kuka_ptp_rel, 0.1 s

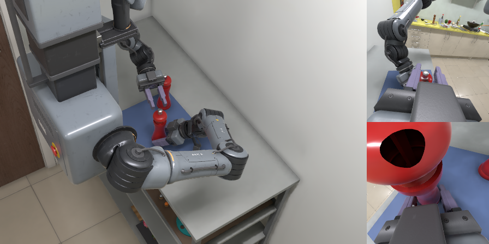R joints 66 13 -105 77 -45 28 25, 345 97 30, -49 59 -64, 77 64 1, 58. L joints 64 68 -92 117 -26 40 42, 345 111 211, -20 -94 -29, -98 21 0, 36. Torso joints 587. Base. Camera -275 -870 1566, 38 50 -78, 84 -54 6

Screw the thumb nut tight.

R: GRIP(42.5)
L: PTP_REL {A1 3.87, A2 -2.00, A3 -0.26, A4 0.03, A5 -6.42, A6 -1.25, A7 -1.54}
L: GRIP(36.1)
